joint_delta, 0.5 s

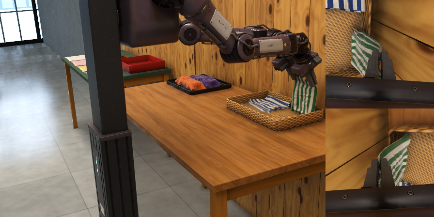R joints 42 -4 -18 47 -6 -59 -66, 741 -89 163, 50 5 -86, -86 1 -50, 5. L joints 47 -13 -17 38 8 -56 -77, 743 20 169, 50 -6 -86, 86 -1 50, 4. Torso joints 881. Base. Camera -443 -1265 588, 38 88 -30, 91 -41 -6

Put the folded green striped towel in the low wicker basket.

R511498490457510549500499 L519496499443496553509501
